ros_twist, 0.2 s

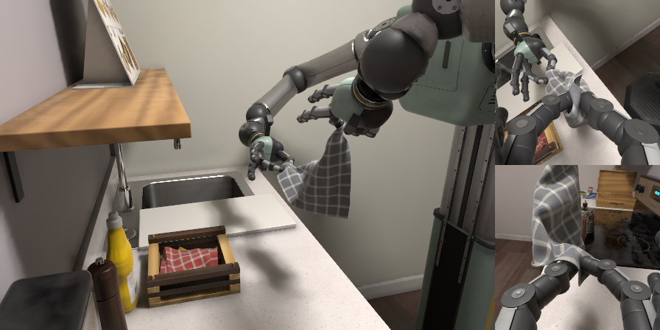R 491 -18 1168, -7 99 -12, 99 8 14, 0, tips 0 -7 146, 23 78 145, 0 9 148, -23 78 145. L 439 172 1310, -22 -81 -55, -77 48 -41, 0, tips 0 9 146, 23 -77 146, 0 -7 149, -23 -77 145. Base. Camera 774 753 1465, -23 -91 -33, -97 25 -1

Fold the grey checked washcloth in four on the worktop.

right_twist: {linear: {x: -0.003, y: -0.056, z: 0.051}, angular: {x: -0.49, y: -0.14, z: -0.05}}
right_gripper: {position: 0.000}
right_thumb: {thumb_x: 0.000, thumb_y: 0.000, thumb_z: 0.000}
right_index: {index_x: 0.000, index_y: 0.000, index_z: 0.000}
right_middle: {middle_x: 0.000, middle_y: 0.000, middle_z: 0.000}
right_ring: {ring_x: 0.000, ring_y: 0.000, ring_z: 0.000}
left_twist: {linear: {x: 0.008, y: 0.038, z: -0.113}, angular: {x: -0.14, y: 0.23, z: 0.22}}
left_gripper: {position: 0.000}
left_thumb: {thumb_x: 0.000, thumb_y: 0.000, thumb_z: 0.000}
left_index: {index_x: 0.000, index_y: 0.000, index_z: 0.000}
left_middle: {middle_x: 0.000, middle_y: 0.000, middle_z: 0.000}
left_ring: {ring_x: 0.000, ring_y: 0.000, ring_z: 0.000}
cmd_vel: {linear: {x: 0.000, y: 0.000}, angular: {z: 0.00}}
